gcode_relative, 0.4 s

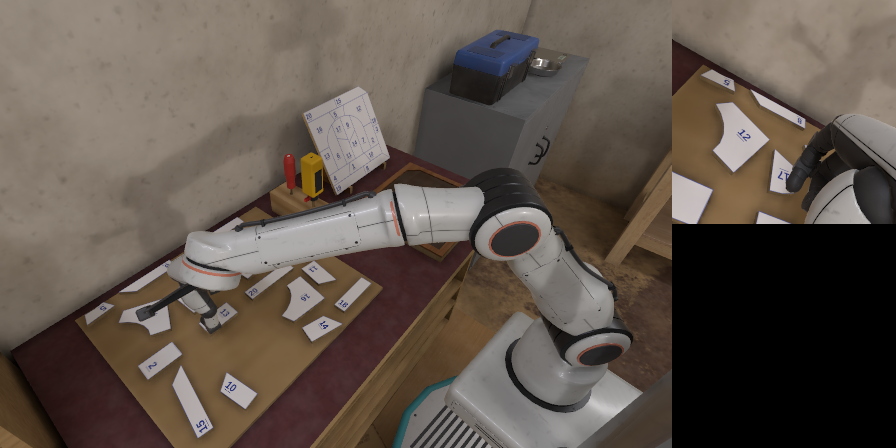R 612 492 60, -1 2 -100, 100 -8 -1, 26, tips 23 34 155, 24 100 156, 9 62 106, -14 57 94, -30 56 84. Base. Camera 76 609 744, 54 -50 -67, -68 -74 1

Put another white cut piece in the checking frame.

G91 G1 X-10.0 Y81.4 Z-19.6 A-0.7 B-0.1 C7.6 S25.4
